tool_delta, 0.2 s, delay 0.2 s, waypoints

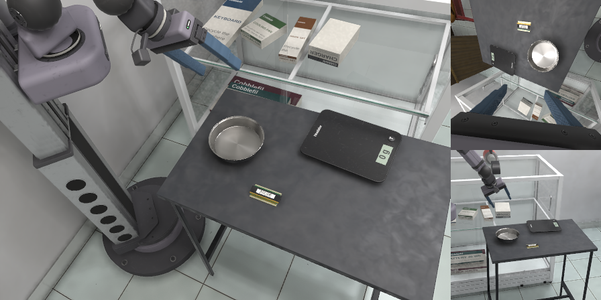R -88 532 627, 54 82 18, -80 43 43, 100. Camera 787, -10 80 59, 99 13 0

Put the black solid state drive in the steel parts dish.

R523490515499516471491
